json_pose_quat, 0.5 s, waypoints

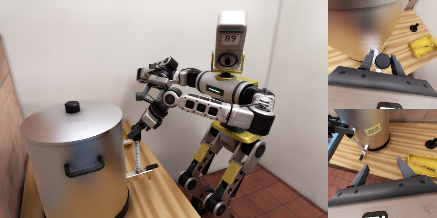R 411 -125 305, 72 18 -67, 25 -97 0, 79. L 596 64 276, 51 -49 -71, -69 -72 0, 46. Base. Camera 933 767 702, -51 -76 -40, -83 56 0
{"right": {"position": [0.411, -0.125, 0.305], "rotation": [0.050, -0.907, -0.117, -0.401], "gripper": 0.079}, "left": {"position": [0.596, 0.064, 0.276], "rotation": [0.142, 0.857, -0.346, 0.355], "gripper": 0.046}, "base": [0.000, 0.000, 0.000]}

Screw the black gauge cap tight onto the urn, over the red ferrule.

{"left": {"position": [0.601, 0.074, 0.275], "rotation": [-0.031, 0.922, 0.074, 0.380]}}
